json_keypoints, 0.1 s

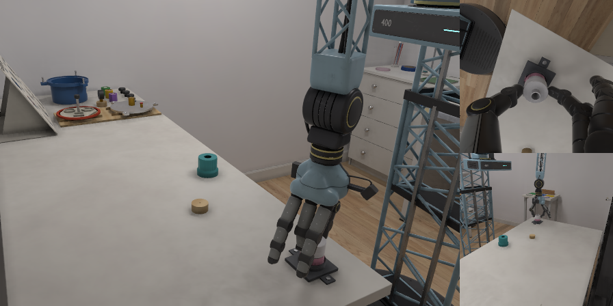R 503 213 69, 1 0 -100, 85 52 1, 46, tips 0 -37 176, 30 107 170, 0 32 178, -30 107 170. Base. Camera 925 796 539, -34 -86 -38, -93 36 3
{"arm": {"points": [502.2, 213.4, 189.4, 475.2, 196.2, 69.2, 531.5, 230.5, 69.7], "thumb": [0.0, -37.2, 175.7], "index": [30.3, 106.6, 169.7], "middle": [0.0, 32.1, 178.2], "ring": [-30.3, 107.1, 170.0]}, "base": [0.0, 0.0, 0.000]}

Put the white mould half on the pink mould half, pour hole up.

{"arm": {"points": [501.9, 213.3, 187.6, 481.3, 199.9, 67.4, 524.9, 226.5, 67.8], "thumb": [0.0, -33.2, 174.8], "index": [30.3, 106.2, 170.3], "middle": [0.0, 25.1, 176.4], "ring": [-30.3, 106.7, 170.0]}, "base": [-0.1, 0.0, 0.000]}
